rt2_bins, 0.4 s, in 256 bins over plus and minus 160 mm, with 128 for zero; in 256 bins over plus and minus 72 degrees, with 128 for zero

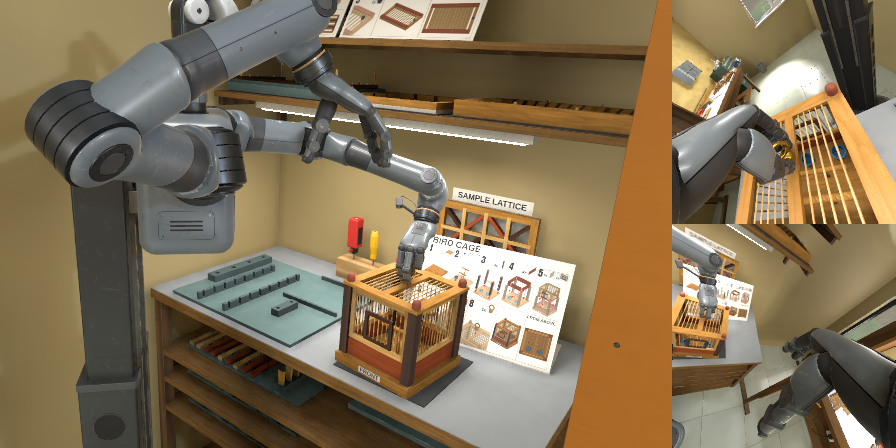R 302 -242 1440, 0 0 -100, 100 0 0, 96, tips 17 -13 122, 29 106 123, 6 107 125, -18 107 121. L 567 105 1085, 0 0 -100, 61 79 0, 17, tips 16 -32 123, 25 -62 125, 6 -69 124, -14 -43 56. Camera 94 -1092 1588, 22 93 -29, 98 -21 6

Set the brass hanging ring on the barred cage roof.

0 128 128 128 128 128 128 0 128 128 128 128 128 128 128 128 128 128 128 128 129 128 146 128 128 190 200 127 131 129 129 124 129 128 120 129 128 128 128
